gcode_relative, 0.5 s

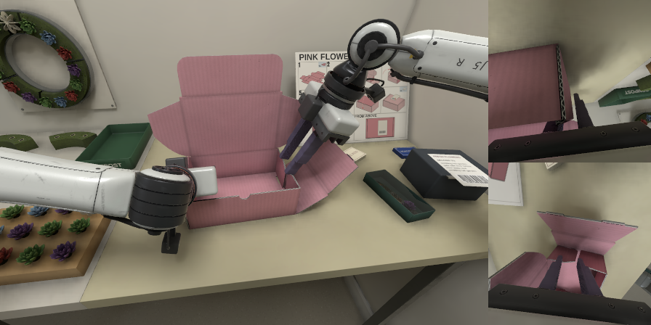R 508 -182 80, 20 30 -93, -98 4 -20, 37. L 549 50 41, 83 0 -56, 1 100 0, 22. Base. Head -10 37. Camera 154 -15 363, 79 -14 -60, -17 -98 0

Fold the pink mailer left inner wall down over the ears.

T1 G91 G1 X0.0 Y0.0 Z0.0 A0.0 B0.0 C0.0 S38.0
T2 G91 G1 X-0.4 Y0.1 Z-10.0 A0.0 B0.0 C0.0 S8.4
